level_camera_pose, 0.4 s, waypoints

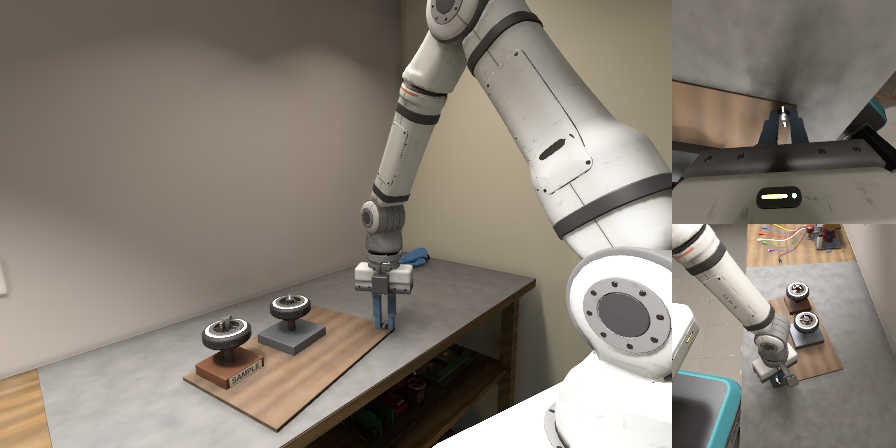R 87 343 709, 0 100 -1, 95 0 -31, 15. Camera 362, -1 18 98, 100 4 0
R522586427500600499595500469015

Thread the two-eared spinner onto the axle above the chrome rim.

R519583427500600499596500472005
